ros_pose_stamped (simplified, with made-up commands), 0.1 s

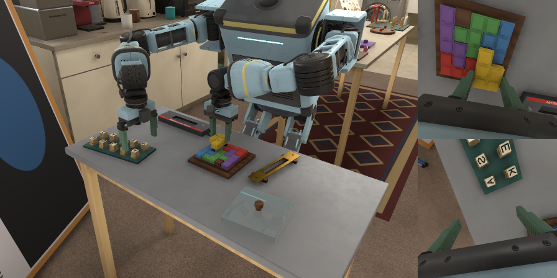R 591 -201 106, 0 -1 -100, -100 10 0, 110. L 369 -35 67, 0 0 -100, -9 -100 0, 51. Base. Camera 1265 483 629, -74 -47 -49, -54 84 0
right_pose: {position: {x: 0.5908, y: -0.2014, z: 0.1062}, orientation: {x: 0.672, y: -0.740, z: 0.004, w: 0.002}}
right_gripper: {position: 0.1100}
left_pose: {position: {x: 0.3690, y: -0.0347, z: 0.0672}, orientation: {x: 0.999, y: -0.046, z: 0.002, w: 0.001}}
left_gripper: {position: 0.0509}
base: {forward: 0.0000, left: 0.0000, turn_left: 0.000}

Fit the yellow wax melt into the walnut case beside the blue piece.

right_pose: {position: {x: 0.5905, y: -0.2012, z: 0.1063}, orientation: {x: 0.672, y: -0.740, z: 0.004, w: 0.002}}
left_pose: {position: {x: 0.3669, y: -0.0356, z: 0.0612}, orientation: {x: 0.999, y: -0.042, z: 0.002, w: 0.001}}
left_gripper: {position: 0.0459}
